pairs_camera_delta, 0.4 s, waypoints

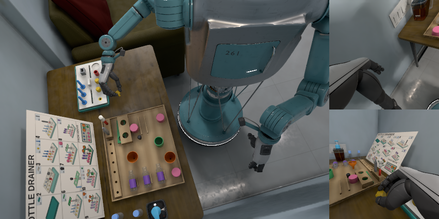R -225 -83 1026, 46 73 51, -67 66 -33, 15, tips 15 31 124, 24 59 125, 6 64 125. L 326 157 818, 7 11 99, -3 -99 11, 96, tips 15 12 123, 21 -106 124, 4 -106 125. Base. Camera 1717, -7 -39 -92

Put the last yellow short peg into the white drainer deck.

R: position x=-44 y=+0 z=-17 rotation rx=+15.5 ry=-25.5 rz=+0.3 grip=-15 thumb thumb_x=+1 thumb_y=+13 thumb_z=-4 index index_x=-1 index_y=-7 index_z=-2 middle middle_x=-1 middle_y=-6 middle_z=-3 | L: position x=+0 y=+0 z=+0 | base forward=+0 left=+0 turn_left=+0.0
